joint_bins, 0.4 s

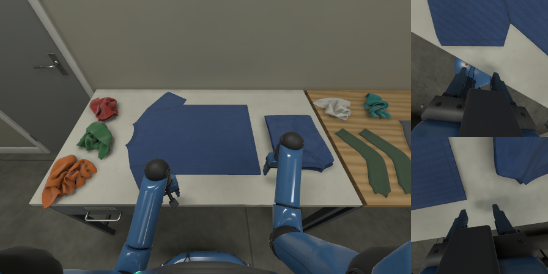R joints 12 11 102 0 -113 -11, 485 -303 886, 0 0 -100, -2 -100 0, 59. L joints -12 -6 121 1 -115 34, 376 149 885, 0 -1 -100, 37 -93 1, 59. Torso joints 705. Base. Head 0 52. Camera 105 0 1624, 62 0 -79, 0 -100 0

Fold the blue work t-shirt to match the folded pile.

100 135 108 126 140 155 144 171 134 112 127 136 110 150 128 128 128 128 128 128
